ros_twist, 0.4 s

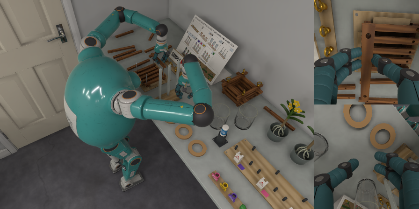R 351 -234 204, -1 -1 -100, -70 71 0, 25, tips 0 -22 146, 12 21 147, -12 20 146. L 436 137 133, 0 1 -100, -100 1 0, 12, tips 0 15 145, 12 -14 146, -12 -14 146. Base. Camera -240 -866 1178, 34 53 -78, 84 -54 1

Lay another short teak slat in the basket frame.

right_twist: {linear: {x: 0.000, y: 0.000, z: 0.000}, angular: {x: 0.00, y: 0.00, z: 0.00}}
right_gripper: {position: 0.025}
right_thumb: {thumb_x: 0.000, thumb_y: 0.000, thumb_z: 0.000}
right_index: {index_x: 0.000, index_y: 0.000, index_z: 0.000}
right_middle: {middle_x: 0.000, middle_y: 0.000, middle_z: 0.000}
left_twist: {linear: {x: 0.000, y: 0.000, z: -0.029}, angular: {x: 0.00, y: 0.00, z: 0.00}}
left_gripper: {position: 0.000}
left_thumb: {thumb_x: 0.000, thumb_y: 0.000, thumb_z: 0.000}
left_index: {index_x: 0.000, index_y: 0.000, index_z: 0.000}
left_middle: {middle_x: 0.000, middle_y: 0.000, middle_z: 0.000}
cmd_vel: {linear: {x: 0.000, y: 0.000}, angular: {z: 0.000}}
